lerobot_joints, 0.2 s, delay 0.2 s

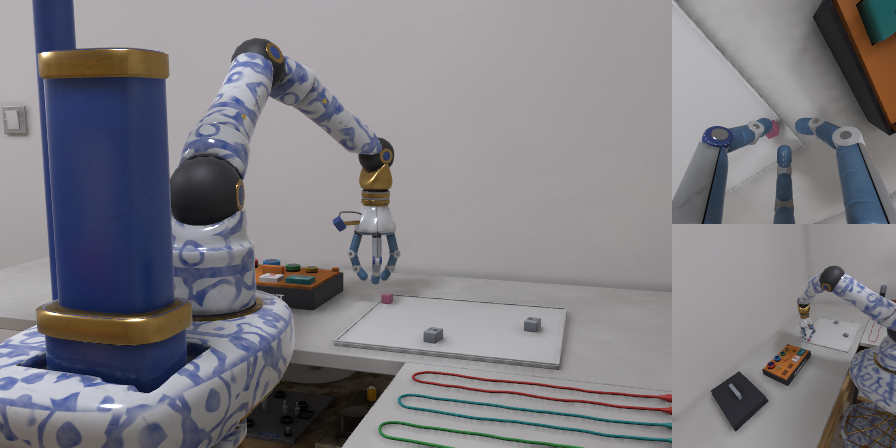R joints -13 48 -39 92 36 54 -59, 555 -115 68, -1 1 -100, 93 36 -1, 32, tips 0 -24 147, 20 12 146, -21 12 147. Torso joints 527. Base. Camera -862 -522 401, 93 32 -15, 33 -94 -1
{"j1.pos": -12.8, "j2.pos": 48.2, "j3.pos": -38.6, "j4.pos": 91.6, "j5.pos": 35.7, "j6.pos": 54.0, "j7.pos": -59.5, "grip.pos": 22, "thumb_x.pos": 0.0, "thumb_y.pos": -23.8, "thumb_z.pos": 146.8, "index_x.pos": 20.5, "index_y.pos": 11.6, "index_z.pos": 146.3, "middle_x.pos": -20.8, "middle_y.pos": 12.5, "middle_z.pos": 146.7, "t1.pos": 527.0, "forward.pos": 0.0, "left.pos": 0.0, "turn_left.pos": 0.0}

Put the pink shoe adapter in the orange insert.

{"j1.pos": -10.1, "j2.pos": 51.2, "j3.pos": -38.9, "j4.pos": 89.3, "j5.pos": 37.9, "j6.pos": 54.2, "j7.pos": -61.9, "grip.pos": 23, "thumb_x.pos": 0.0, "thumb_y.pos": -24.0, "thumb_z.pos": 146.9, "index_x.pos": 20.9, "index_y.pos": 11.7, "index_z.pos": 146.5, "middle_x.pos": -20.6, "middle_y.pos": 12.4, "middle_z.pos": 146.7, "t1.pos": 527.4, "forward.pos": 0.2, "left.pos": -0.2, "turn_left.pos": 0.0}
